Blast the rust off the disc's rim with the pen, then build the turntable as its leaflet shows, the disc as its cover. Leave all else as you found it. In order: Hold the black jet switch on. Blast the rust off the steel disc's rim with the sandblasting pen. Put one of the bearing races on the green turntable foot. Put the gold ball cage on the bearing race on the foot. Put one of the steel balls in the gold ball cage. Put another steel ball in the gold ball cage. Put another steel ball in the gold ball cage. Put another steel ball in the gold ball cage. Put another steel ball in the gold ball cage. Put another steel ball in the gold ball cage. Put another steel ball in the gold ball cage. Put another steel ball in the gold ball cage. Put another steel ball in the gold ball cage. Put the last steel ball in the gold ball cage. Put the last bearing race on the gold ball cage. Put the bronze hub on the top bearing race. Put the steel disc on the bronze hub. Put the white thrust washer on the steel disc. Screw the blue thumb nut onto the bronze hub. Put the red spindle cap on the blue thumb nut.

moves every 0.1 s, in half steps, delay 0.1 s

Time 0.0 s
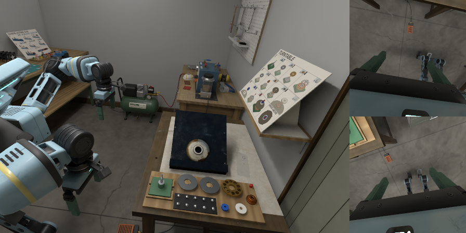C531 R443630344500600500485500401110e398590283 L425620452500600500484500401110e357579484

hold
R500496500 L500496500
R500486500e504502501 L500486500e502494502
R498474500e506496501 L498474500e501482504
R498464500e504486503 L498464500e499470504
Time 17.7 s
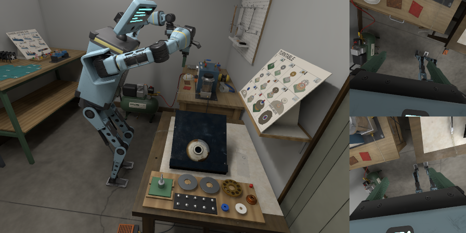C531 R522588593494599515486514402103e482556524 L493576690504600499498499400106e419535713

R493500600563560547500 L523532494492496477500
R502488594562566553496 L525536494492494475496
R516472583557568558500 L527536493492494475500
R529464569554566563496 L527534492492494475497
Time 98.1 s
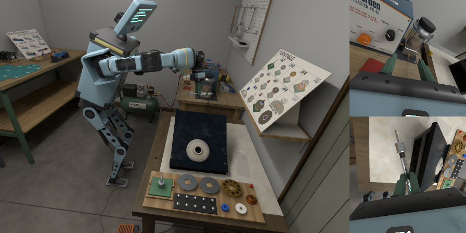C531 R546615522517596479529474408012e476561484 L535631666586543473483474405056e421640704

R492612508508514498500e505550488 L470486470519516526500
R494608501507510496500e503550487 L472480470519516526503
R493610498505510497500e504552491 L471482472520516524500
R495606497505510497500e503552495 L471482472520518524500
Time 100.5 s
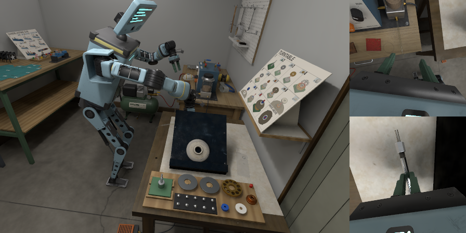C531 R543672523518597486508484402012e480584486 L515619648538591481455499410065e454613707

Re504488507
hold
hold
hold
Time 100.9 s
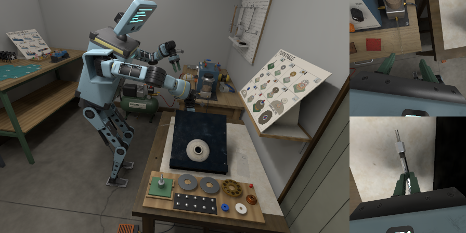C531 R543672523518597486508484402012e480581488 L515619648538591481455499410065e454613707

R505512497e500520498
R510528491e497536497
R511546485
R513554485
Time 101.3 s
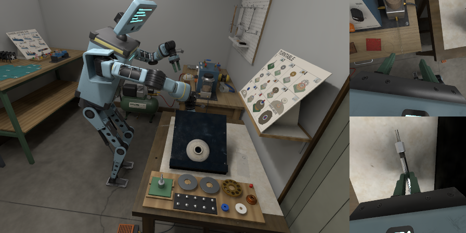C531 R544676522518597486508485401012e480585488 L515619648538591481455499410065e454613707

R507546488
R502528493500500498514
R501512498
hold
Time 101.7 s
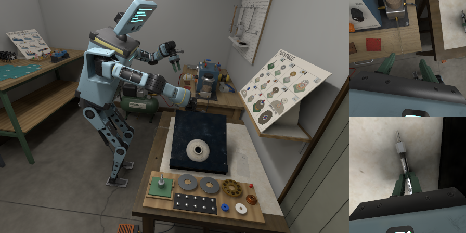C531 R545685519519597486508484402023e480592489 L515619648538591481455499410065e454613707

hold
hold
hold
R500500502
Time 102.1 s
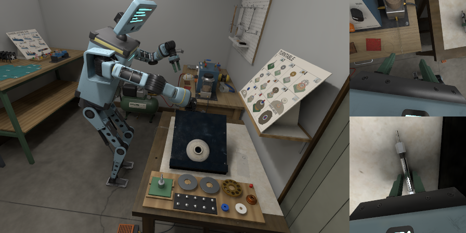C531 R545685519519597486508484402026e480592489 L515619648538591481455499410065e454613707

R499486504
R499466506
R499432506
R500406508e496440484
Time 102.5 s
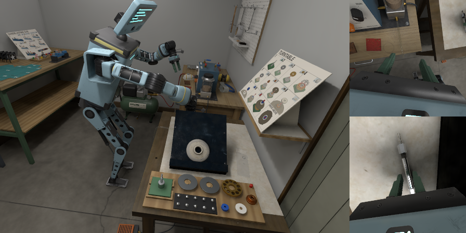C531 R545680520519597486508484402026e480590489 L515619648538591481455499410065e454613707

R499392506e494432485
R501392504e490438484
R500392502e488442484
R498390500500500502503e486444485
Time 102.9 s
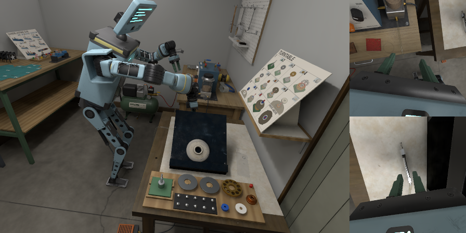C531 R545657522519597486508484402026e479577485 L515619648538591481455499410065e454613707

R491392496e481446480
R481396490502502500511e475446473
R461410476503504497500e462452454
R441428461503506497514e447460434
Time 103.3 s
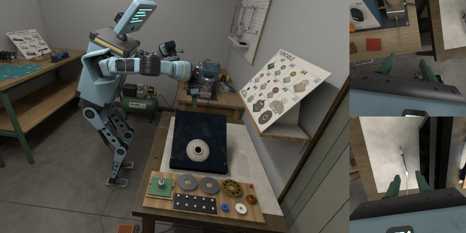C531 R542634520519597487507485401040e475565480 L515619648538591481455499410065e454613707

R424454448506508499500e434474421 Le499498502
R414474442508508498514e425486417
R409486439508508498500
R409486439507510496514
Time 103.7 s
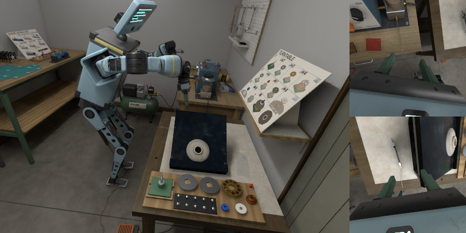C531 R525625509521597490501490401068e461558464 L515619648538591481455499410065e454612708

R409488439507510496500
R409490439505508497515
R409488439506508499500
R412488441508508498511
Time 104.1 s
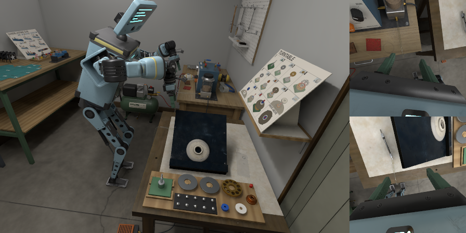C531 R506622496524597493495494400097e440563447 L515619648538591480455499410065e454613708

R421490447508508498500
R434492454506508499503
R453494468
R473498482500502500500
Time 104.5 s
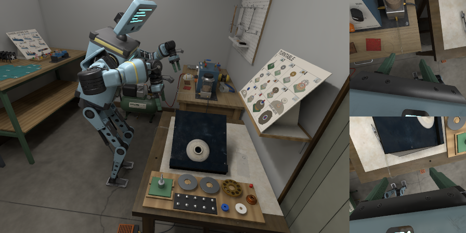C531 R490619485526597497489500401110e419574438 L515619648538591481455499410065e454613708

R488500493500502500500
R497500497
hold
hold
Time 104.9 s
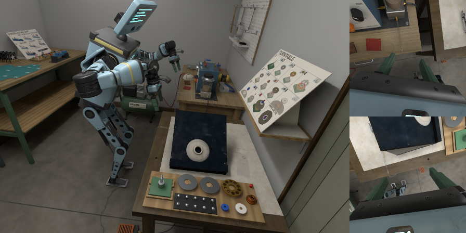C531 R488619483526597497488500401110e414577437 L515619648538591481455499410065e454613708

hold
hold
hold
hold
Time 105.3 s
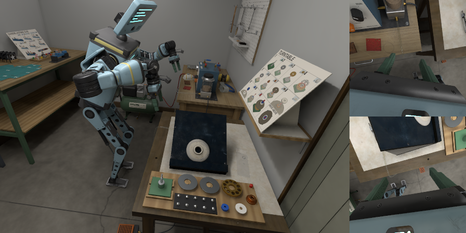C531 R488619483526597497488500401110e414577437 L515619648538591481455499410065e454612707

hold
hold
hold
hold
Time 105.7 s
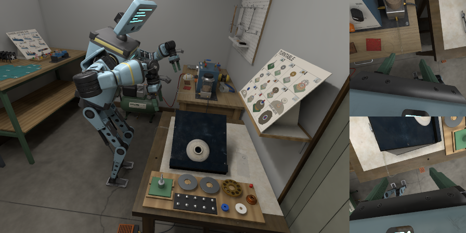C531 R488619483526597497488500401110e414577437 L515619648538591481455499410065e454612707

hold
hold
hold
hold
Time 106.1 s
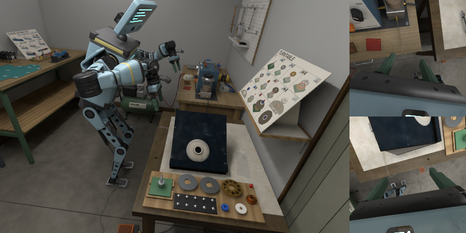C531 R488619483526597497488500401110e414577437 L515619648538591481455499410065e454613707

hold
hold
hold
hold
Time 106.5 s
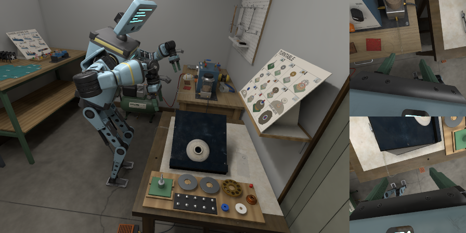C531 R488619483526597497488500401110e414577437 L515619648538591481455499410065e454613707

hold
hold
hold
hold
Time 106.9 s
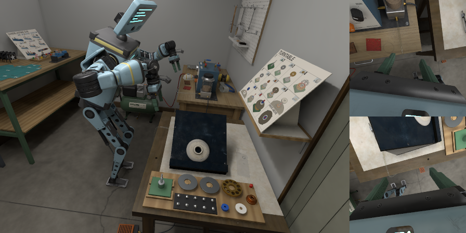C531 R488619483526597497488500401110e414577437 L515619648538591481455499410065e454613707

hold
hold
B499498500
B498495501
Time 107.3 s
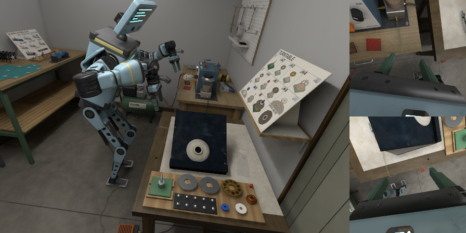C531 R488619483526597497488500401110e414577437 L515619648538591481455499410065e454613707

B497493501
B496491501
B496490501
B495488502
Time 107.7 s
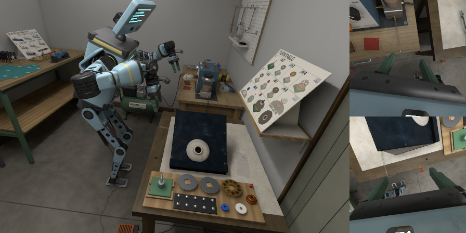C531 R487619480526597497488500401110e413577434 L514619645538591481456499410065e452613705

B494485503
B493483503
B492481503
B491480503
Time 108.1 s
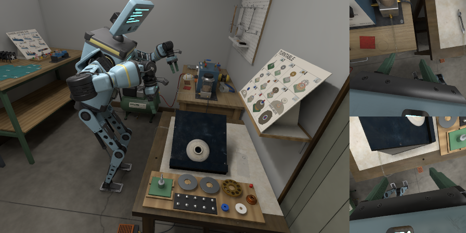C531 R485619475526597497489500401110e412577429 L510619639538591481456499410065e449613699

B490478503
B490476503
B489474504
B488473504
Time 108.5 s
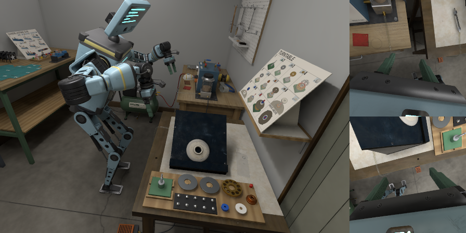C531 R481619466526597497490500400110e409577419 L505619631538591481457499410065e443613690

B488471505
B487470505
B487468505
B486467505
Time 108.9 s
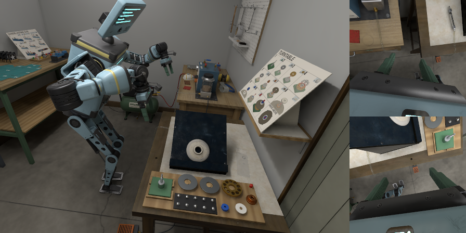C531 R477619455526597498492500400110e405577407 L499619620538591482459499409065e436613679

B486466505
B485465505
B484463505
B484462506
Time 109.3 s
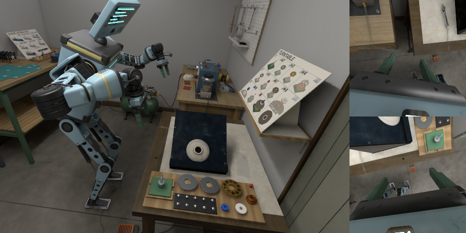C531 R472619441526597498493500400110e402577393 L492619607539591482460499408065e428613665

B484462506
B484461506
B483461506
B483460506
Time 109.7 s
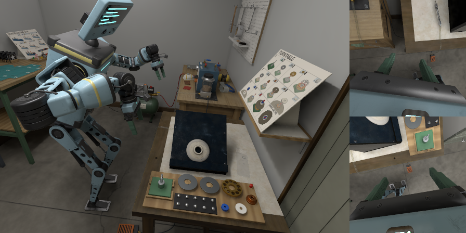C531 R468619426526597498495500400110e398577377 L484619592539591483462499408065e420613649

B483459506
B483459506
B483459506
B483459506
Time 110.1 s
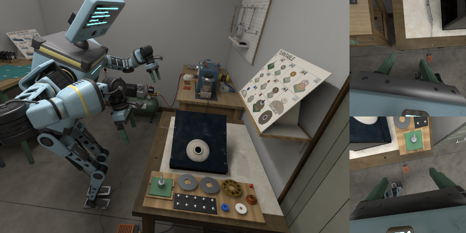C531 R463619410526597499497500400110e394577360 L476619576539591484463499407065e411613633

L500500500 B482459507
B482459507
B483460506
B483460506
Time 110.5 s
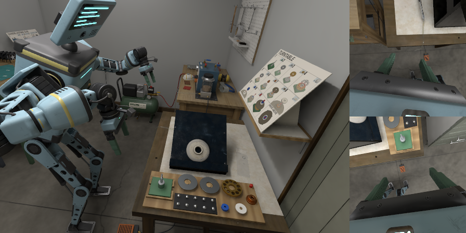C531 R458619394526597499499500400110e390577342 L468619560540591485465499406065e401613615

B483460506
B484461506
B484462506
B484462506
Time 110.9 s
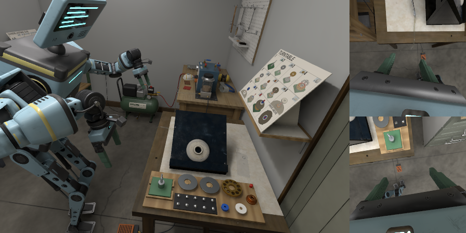C531 R454619378526597500500500400110e387577325 L461619545540591485467499406065e393613598

B484463505
B485464505
B485465505
B486466505
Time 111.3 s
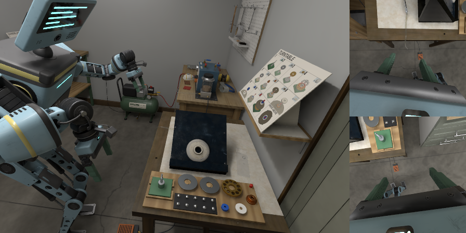C531 R450619363526597500502500400110e384577309 L454619530540591486468499405065e386613583

B486468505
B487469505
B488471505
B488472504
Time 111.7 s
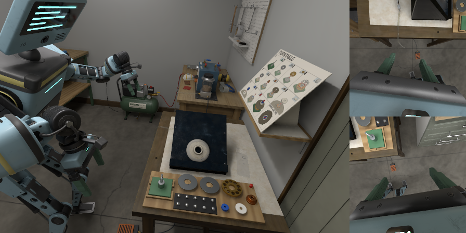C531 R447619352526597501503500400110e382577295 L449619519540591487470499405065e380613569

B489474504
B489475504
B490477504
B491479503
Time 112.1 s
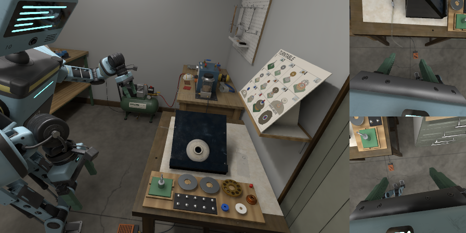C531 R445619340526597501505500400110e380577284 L445619507540591487471499404065e375613557

B492481503
B493482502
B493484502
B494487502
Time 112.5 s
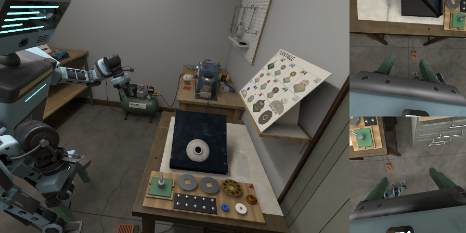C531 R443619334526597501506500400110e379577275 L442619500541591487472499404065e371613548

B495489502
B496491502
B497493501
B498495501
